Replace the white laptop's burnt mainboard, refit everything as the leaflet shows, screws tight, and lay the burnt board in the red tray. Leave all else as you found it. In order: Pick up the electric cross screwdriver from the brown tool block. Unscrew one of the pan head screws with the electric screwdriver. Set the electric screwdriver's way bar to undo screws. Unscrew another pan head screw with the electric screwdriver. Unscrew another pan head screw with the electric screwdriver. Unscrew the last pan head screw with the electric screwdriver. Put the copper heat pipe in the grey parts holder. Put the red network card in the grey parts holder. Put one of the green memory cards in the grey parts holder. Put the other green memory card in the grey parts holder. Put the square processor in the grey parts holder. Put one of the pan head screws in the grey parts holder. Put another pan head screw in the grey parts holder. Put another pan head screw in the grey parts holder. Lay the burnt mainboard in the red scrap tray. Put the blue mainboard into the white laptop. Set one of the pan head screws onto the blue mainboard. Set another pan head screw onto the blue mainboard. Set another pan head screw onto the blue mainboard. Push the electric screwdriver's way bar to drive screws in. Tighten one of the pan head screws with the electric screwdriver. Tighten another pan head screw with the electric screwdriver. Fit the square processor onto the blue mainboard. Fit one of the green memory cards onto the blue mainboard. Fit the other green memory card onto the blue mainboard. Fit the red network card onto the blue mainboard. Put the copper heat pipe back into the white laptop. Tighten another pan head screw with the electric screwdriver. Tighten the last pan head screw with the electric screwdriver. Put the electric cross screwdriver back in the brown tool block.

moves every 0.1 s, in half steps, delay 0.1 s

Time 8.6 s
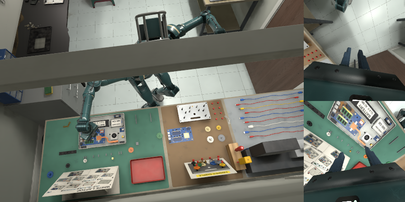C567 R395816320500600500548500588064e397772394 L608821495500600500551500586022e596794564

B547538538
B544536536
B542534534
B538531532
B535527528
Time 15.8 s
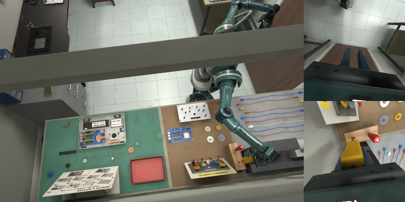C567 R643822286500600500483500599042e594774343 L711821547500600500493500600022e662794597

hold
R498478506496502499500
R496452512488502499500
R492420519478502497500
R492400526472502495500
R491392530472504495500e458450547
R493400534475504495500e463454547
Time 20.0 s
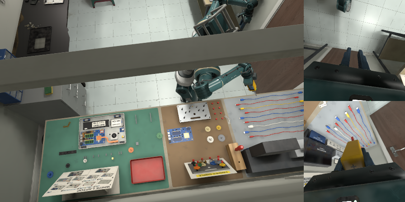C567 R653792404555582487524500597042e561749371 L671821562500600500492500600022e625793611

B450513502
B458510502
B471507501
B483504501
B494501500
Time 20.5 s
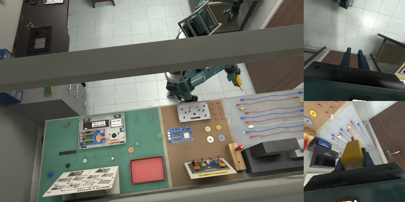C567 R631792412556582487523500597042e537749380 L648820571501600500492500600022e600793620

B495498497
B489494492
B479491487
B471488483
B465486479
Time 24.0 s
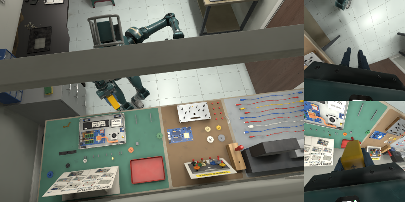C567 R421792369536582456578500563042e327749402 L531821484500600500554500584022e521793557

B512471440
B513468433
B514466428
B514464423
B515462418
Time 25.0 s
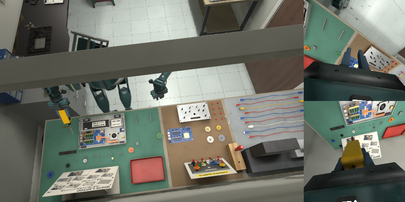C567 R340792345508582444599500514042e277749420 L494821387500600500590500544022e523793457

B515463421
B514465425
B513467429
B512470436
B511473443
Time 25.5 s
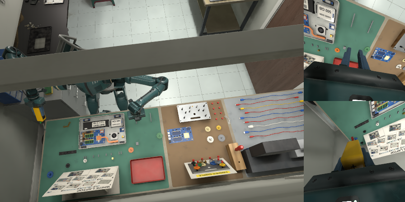C567 R297792350493582444599499487042e257749440 L456821349501600500598499518022e503793408

B510477451
B508481459
B506486469
B504490479
B503495489
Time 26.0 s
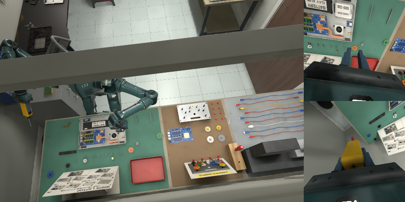C567 R274792358485582445596499472042e247749454 L432820333501600500600499503022e484793381

hold
hold
hold
hold
hold
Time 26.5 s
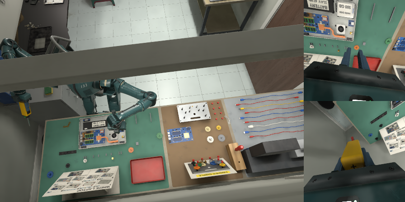C567 R273792359484582445596500471042e247749456 L430821332500600500600500502022e482793378

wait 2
L500500500
L498500496497502501500
L492502490494504501500
L485502483492508504500
L479502474488512506500
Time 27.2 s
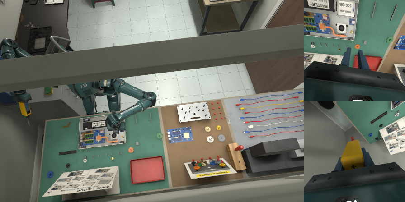C567 R273792359484582445596500471042e246749456 L429821330500600497600500500022e482793378

L475502466483516507500
L468502458477518509500
L461500451473522508500
L455496445470528508500e496492492
L450492439464532509500
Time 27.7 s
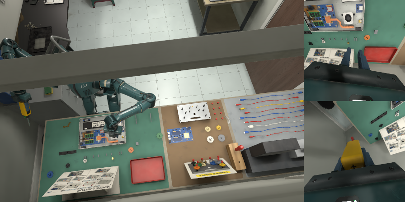C567 R273792359484582445596500471042e246749456 L421821320491598480598505483022e481794376

L445484435458534508500
L440478432455538505500
L433466427446544504500
L430454425440548500500e492496487
L428438428430550496500e490496486
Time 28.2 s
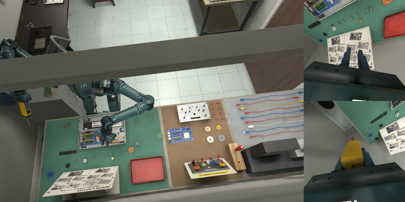C567 R273792359484582446596500471042e246749456 L405815303474582449586497450022e479793372

L423424435424552491500e489496485
L417414448419556488500e492500487
L411406463414558484500e489500485
L406400484409556481500e489498485
L401398507404556477500
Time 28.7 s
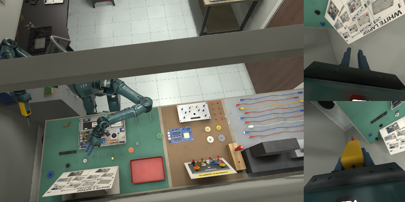C567 R273792359484582446596500471042e246749456 L384795289448540425553446435022e476793368

L398398532401558475500
L399408559398556476500
L402416583392556474500
L410428606386554475500
L428436615377548474500
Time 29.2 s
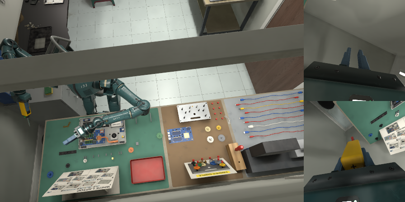C567 R273792359484582446596500471042e247749456 L358771302416492446514401494022e472793363

L447454619372540475500
L462472615371532476500
L472496612372530477500
L479520605377528478500
L487540596381528479500
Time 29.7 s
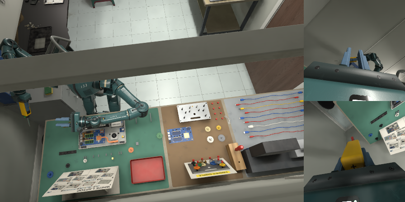C567 R273792359484582446596500471042e247749456 L346764332402479498509450586022e469793359

L495558581387528478500
L499572568389530477500e491510489
L505580552397530477500
L512586535404530477500
L519584518409528476500
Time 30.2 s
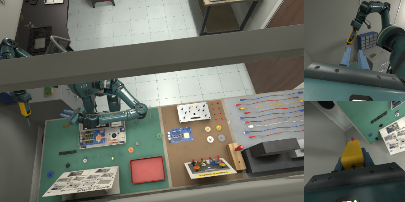C567 R273792359484582445596500471042e247749456 L346781350405513529532540586022e467795357

L524582504415528475500e493502493
L526578494422526475500e491508492
L527570485432524475500e491506492
L529562479440522478500e493500495
L530552474447520478500e498504496
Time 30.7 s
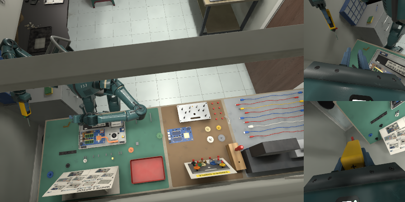C567 R273792359484582446596500471042e246749456 L353801350419553527559574532022e466796356

L528544473454516478500e498504496
L525536474460514480500e496502495
L521530476468512483500e493498495
L519522479473510486500e495500497
L516518484481508489500
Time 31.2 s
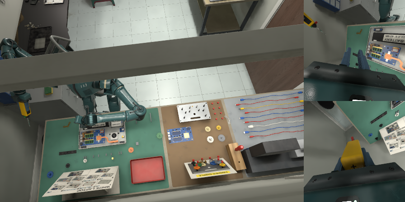C567 R273792359484582445596500471042e246748456 L359811343433573514573568496022e465796355

L511510491488506492500
L506506495493502495500
hold
hold
hold
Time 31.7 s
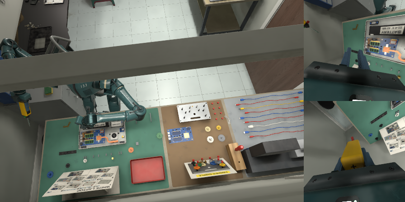C567 R273792359484582445596500471042e246749456 L361813341436577510576564488022e464797355

hold
R496498499501502496500
R487498498500504490500
R479498495499506484500e472532498
R474502492498508479500e463544494
R474506489499510473500e458550490
R476510486499508470500e456558487
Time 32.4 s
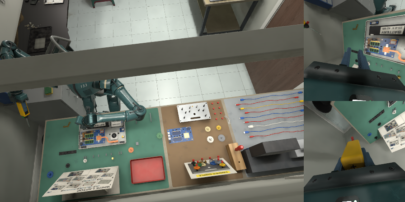C567 R269792358490583446594489467042e241755455 L361813341436577510576564488022e464797355

R481516482498508467500e452570479
R486522478498506467500e450580473
R493522475497504469500e453586465
R503520475498500472500e457590460
R507520476498498474500e462596452
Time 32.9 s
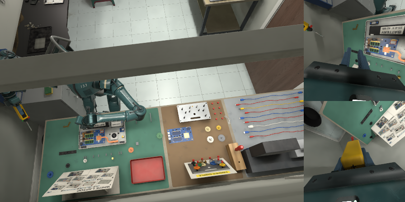C567 R264797353511583445585463462042e229774450 L361813341436577510576564488022e464797355

R508518478498500479500e471596451
R505514486499500484500e480586455
R506508492498500489500e488574458
R508504491500498493500
R512506489500498493500
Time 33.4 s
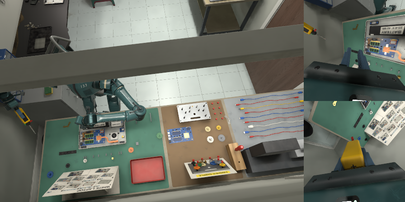C567 R265802349526579444577448463042e222796438 L361813341436577510576564488022e464797355

R514508487500498490500
R517512483497496486500
R516514480499496484500
R522512479498494482500
R524512480499494484500
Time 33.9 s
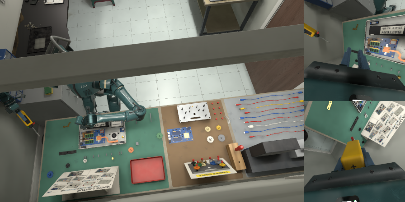C567 R269805344535575444572441465042e223791440 L361813341436577510576564488022e464797355

R519510484499496487500e493626425
R511506491
R517500490498496496500
hold
Re497450525
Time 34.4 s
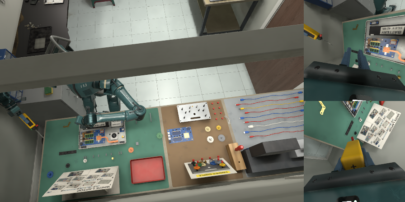C567 R272808341544571445568434468042e222807430 L361813341437577510576564488022e464797355

hold
hold
R501500498501498498500e497498501
R506502495501498498500e498504489
R517508490501496498500e500516476
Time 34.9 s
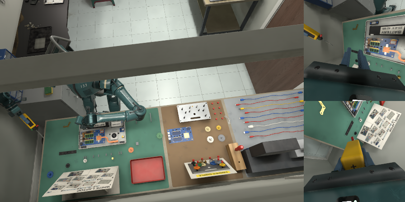C567 R273808341544572446568434468042e222801433 L361813341436577510576564488022e464797355

R530514482504492498500e501528452
R544520475507488497500e506532431
R562524470508486496500e511532420
R580528468508482496500e518530410
R598528468509478497500e526524399
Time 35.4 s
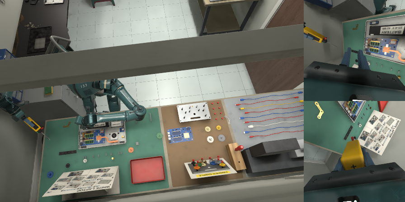C567 R282812335550573453569434470042e223808419 L361813341436577510576564488022e464797355

R613526471512474496500e536518391
R618522477512472496500e544510394
R621520486511472498500e548504402
R617518493508474498500e547494414
R607516501508476498500e549494425
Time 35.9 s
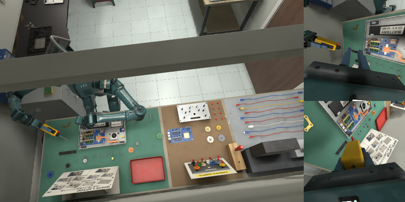C567 R311820329560576474573435479042e233812392 L361813341436577510576564488022e464796355

R590514506508480498500e545496439
R569510509506484499500e535496456
R546506507504490498500e524498473
R524502504503494499500e513496485
R509500501
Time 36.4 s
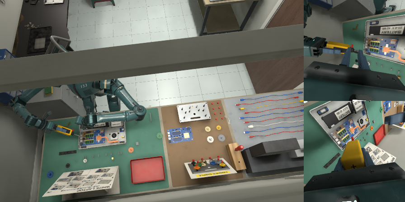C567 R332823329563577489576436488042e243811378 L361813341436577510576564488022e464797355

hold
hold
R499498502499500497500 L489512502500500500478
L475530505
L457552507
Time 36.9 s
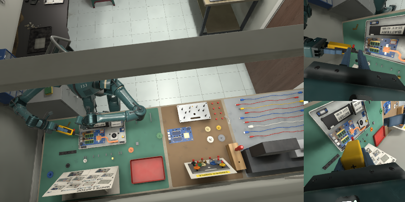C567 R333823329563577490576436488042e244810377 L361813341436577510576564488018e464797354

L444568507
L438576506
L439574504
L450560502
L466540501
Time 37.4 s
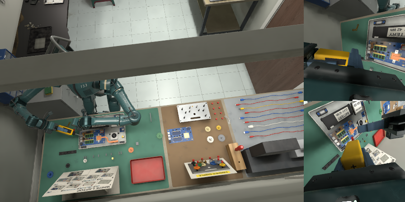C567 R333824329564576490575435488042e244811377 L347830342437577510576564488000e455804347

L484520499
L496506499
hold
hold
L499500497
L500500493
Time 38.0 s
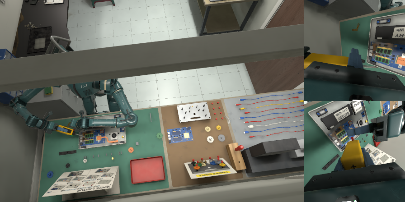C567 R333823329564576490575435488042e244811377 L342836342436577510576564488000e451806345

L498500489
L498500489
L498500489
L499500487
L499500484
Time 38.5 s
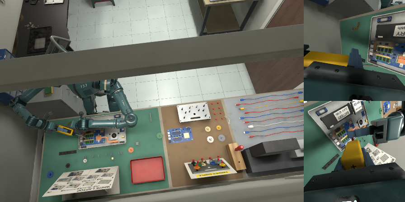C567 R333823329564576489575435488042e243811377 L342836340436577510576564488000e450806345

L497500486
L498498489
R501498503 L501500503
hold
hold
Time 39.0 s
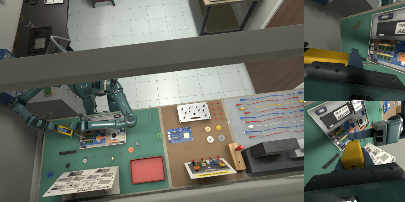C567 R333823329564576489575435488042e243811377 L341836338436576510576564488000e450807345

R500498500
hold
hold
L504498519
L507498539
L506498533
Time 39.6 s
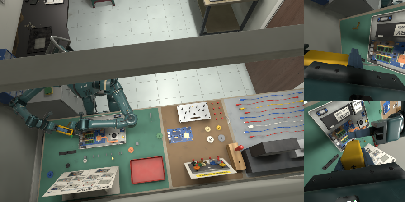C567 R333824329564576490575435488042e244811377 L342836341436577510576564489000e450807345

hold
hold
hold
L509486497
R500498500499500502500 L523470491
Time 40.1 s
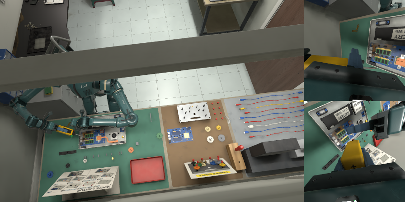C567 R333824329564576490575435488042e244811377 L343835344436577510576564488000e451806346

R502500504500500507500 L547454491499500497500
R503504509501498513500 L568452496501498496522
R507508515501494523500 L589476494501496488500
R511512520501492530500 L603508488499494480500
R511512522502492533500 L609530483500492476500
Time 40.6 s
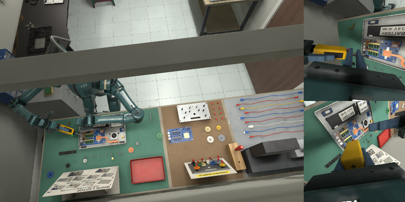C567 R334825331554584492583445490042e246808375 L359827342441580508579560490016e461802352

R510512521502492536500 L610538481501490474500
R508510520502492536500 L610540481501490474500e549490553
R508510520501492534500 L610540481499490473500
R507510522501492534500 L613538481499490473500
R508508520503494534500 L612538482500492471500
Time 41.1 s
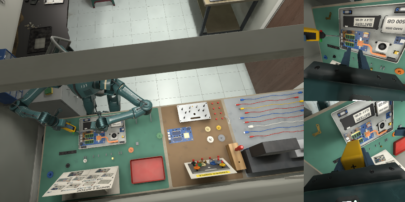C567 R337828337526597496597474496042e256800366 L387836337459591504591541497022e475801366

R508512520503494534500 L612540482502492472500
R507516517501492530500 L613538481499490473500
R505522513501494520500 L613536481499490473500
R503524507502498511500 L612536482499490473500
R501516503 L612536482499490473500
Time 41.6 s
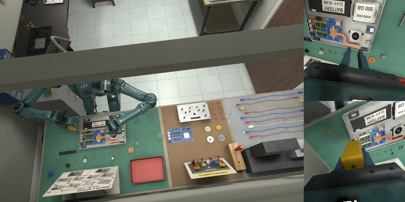C567 R339833341502600499600498502042e267795360 L416846332482598501598518505022e482801379

L607534482499490473500
L590528486500492478500
L562520492500494486500
L532510496
hold
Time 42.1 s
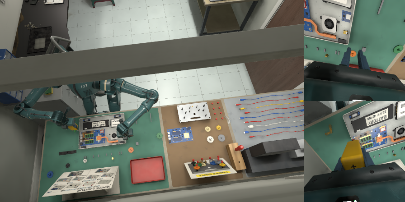C567 R339834341501600500600499502042e267796359 L438853328499600501599501512022e486802386

L501500498499500497500
L498500499
hold
hold
hold
R502508501
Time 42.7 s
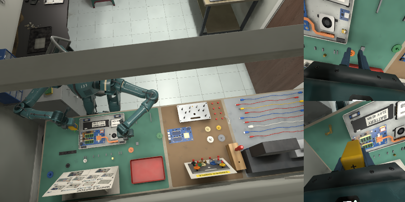C567 R339834341501600500600499502042e267796359 L439854328501600501599499512022e486802386

R503516499e497502501
R504522501
R506518499
R503512499
hold
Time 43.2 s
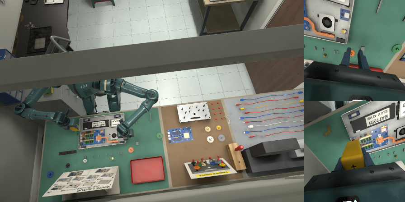C567 R340839341501600500600499502042e268797359 L439854328501600500599499512022e486801386

hold
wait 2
R502502501
R500506500
R500508500
R500508500
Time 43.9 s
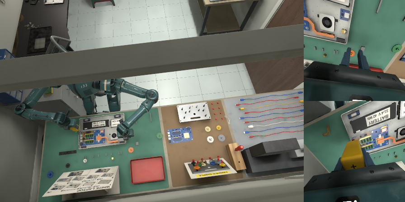C567 R340840341501600500600499502042e268798359 L439854328500600500599499512022e486801386

R500508500
R500508500
R500510500
hold
hold
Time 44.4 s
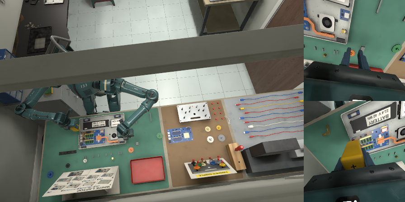C567 R340841341501600499600499501042e268798359 L439853328500600500599499512022e486801386

hold
hold
hold
R500508500
hold
